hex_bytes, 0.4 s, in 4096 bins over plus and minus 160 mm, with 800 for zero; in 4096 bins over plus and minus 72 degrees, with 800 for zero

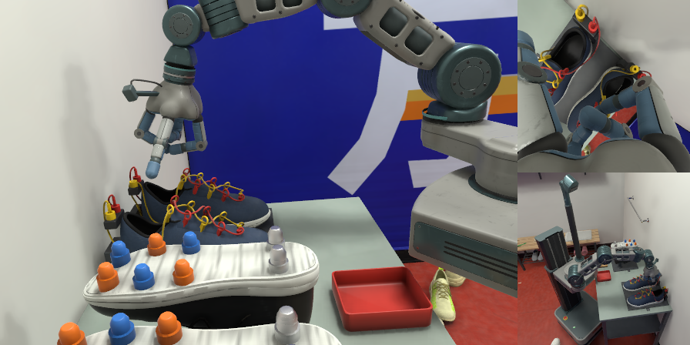R -200 243 777, -26 97 2, 4 0 100, 84, tips 0 -126 136, 7 0 129, 0 -23 98, -6 0 129. Base. Camera 433, -2 34 94, 100 7 0

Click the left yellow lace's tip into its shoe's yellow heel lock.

78E8A878A8047A03427A7800800800800800800800800800800800800800800800
